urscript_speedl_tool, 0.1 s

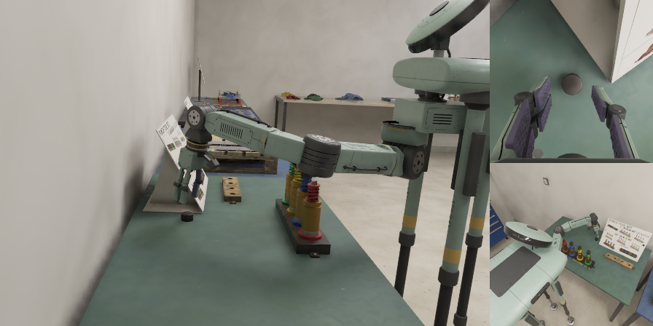R -152 401 1313, -16 98 12, 58 -1 81, 54. Base. Camera 485, 1 22 98, 100 -5 0

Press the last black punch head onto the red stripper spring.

speedl(in_tool([-0.003, -0.003, 0.011, 0.00, 0.00, 0.00]), a=5)
rq_move(141)
set_base([0.000, 0.000, 0.00])
